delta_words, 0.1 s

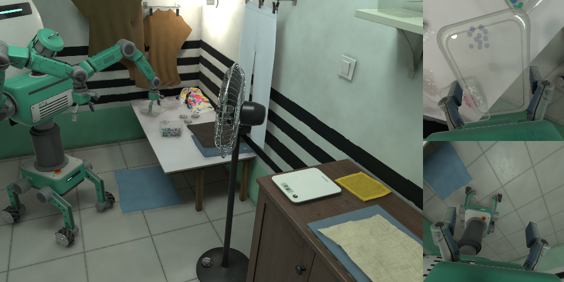R -598 794 1604, 0 100 0, -40 0 -92, 116. L -376 1120 2448, 0 100 0, -41 0 -91, 112. Base. Camera 1232, 2 49 87, 100 -5 0

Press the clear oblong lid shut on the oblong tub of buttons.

R right 0 L left 19 down 3 away 50 ccw 1 close 9 B500500500
